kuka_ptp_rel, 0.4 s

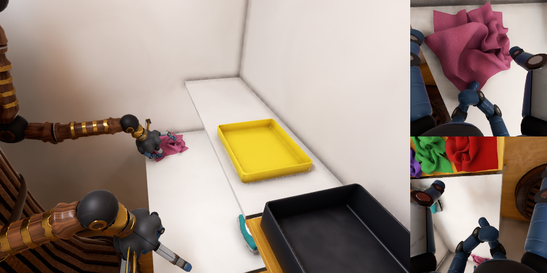R joints -4 -31 12 132 12 -79 -129, 411 -283 936, 40 7 -92, -53 83 -17, 101, tips 0 -108 178, 153 0 150, 0 12 179, 26 0 114. L joints -2 -18 -1 107 -15 -62 -149, 523 279 823, 46 20 -87, 79 36 50, 93, tips 0 101 179, 139 0 161, 0 -12 179, 26 0 113. Torso joints 578. Camera 395 -660 1615, 30 75 -59, 94 -35 3

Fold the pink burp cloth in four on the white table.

R: GRIP(100.1)
L: PTP_REL {A1 -0.03, A2 -0.02, A3 0.02, A4 -0.35, A5 -0.05, A6 0.36, A7 0.12}
L: GRIP(93.5)
